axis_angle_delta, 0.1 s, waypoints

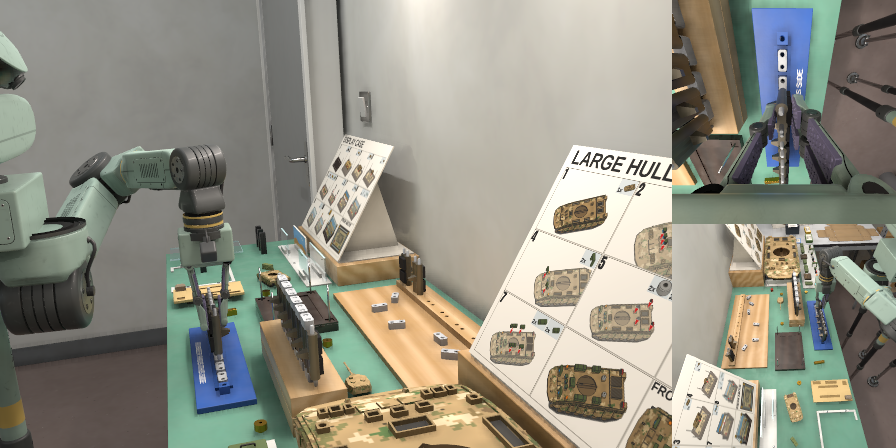R 464 24 908, 0 0 -100, -100 1 0, 18. Base. Camera 422 -1002 1275, 24 95 -22, 96 -26 -6

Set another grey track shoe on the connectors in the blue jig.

position: 0.1 0.4 -0.9; rotation: -0.83 0.15 -0.54 0.1; gripper: 0.0
base: 0.1 -0.1 0.0
